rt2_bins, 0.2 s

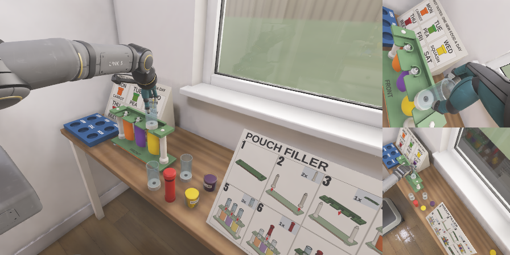R 564 -78 241, -1 -1 -100, 86 52 -1, 37, tips 12 13 104, 18 63 105, 3 63 105. Base. Camera 146 -572 532, 70 51 -51, 61 -79 4

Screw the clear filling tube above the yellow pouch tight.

0 128 128 126 128 128 52 184 128 128 128 128 128 128 128 128 128 128 128 128
